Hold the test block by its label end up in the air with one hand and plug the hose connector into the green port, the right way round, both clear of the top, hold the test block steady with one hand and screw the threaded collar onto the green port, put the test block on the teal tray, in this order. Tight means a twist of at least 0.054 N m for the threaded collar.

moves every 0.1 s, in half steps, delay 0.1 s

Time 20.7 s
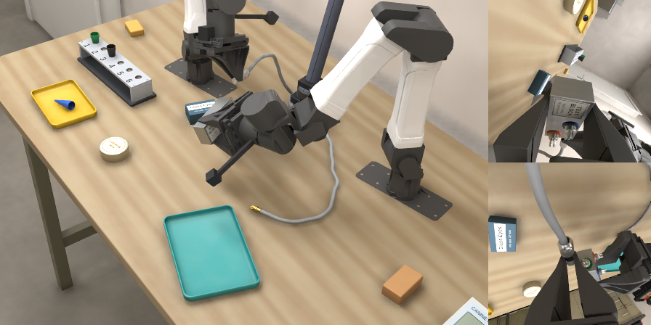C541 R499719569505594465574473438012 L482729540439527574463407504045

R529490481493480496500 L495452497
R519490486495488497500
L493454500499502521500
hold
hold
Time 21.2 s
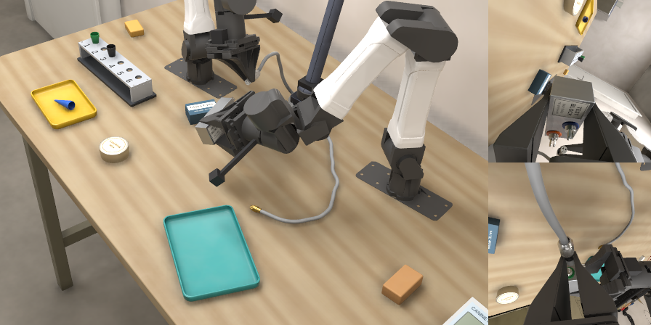C541 R503719566510593464580471447012 L482729539438528574463407504045

hold
R502500494495498492500
R496506495494500487500
R492512495491502480500
R489514495491502477500
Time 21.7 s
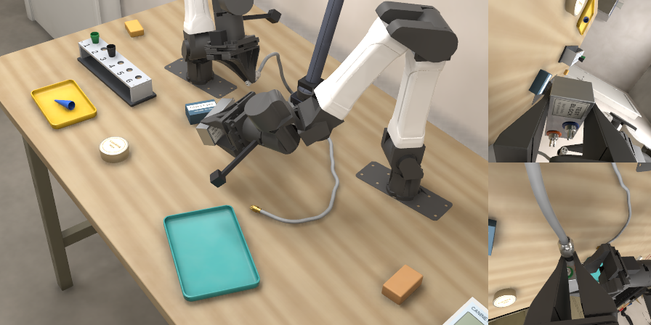C541 R503720566515592463578466447012 L483729539438528574463407504045

R487514491489500476500
R487514487490500479500
R486516484492500483500
R488516482494500487500
R489508484495498492500
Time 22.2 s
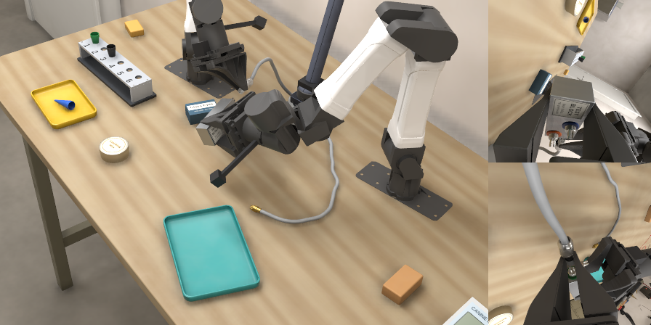C541 R499723563529585456570450449012 L483729539438528574463407504045

R494500484
R498500489498498499500
hold
hold
hold
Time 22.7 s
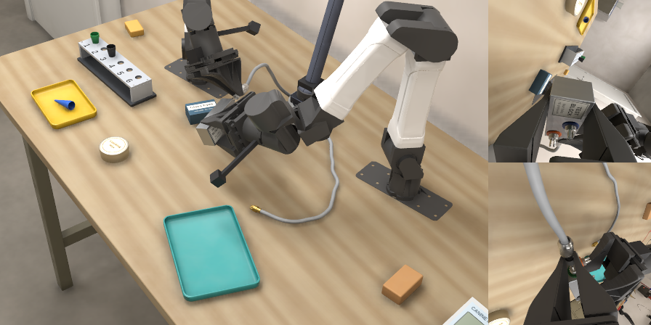C541 R498724561530584456569449449012 L483729539438528574463407504045

R498492492
R498492489497500498500
R499492487
R499494487 L489448502
R498492484496500500500 L491448503499504521500
R496490481493500500500 L491450506499506521500
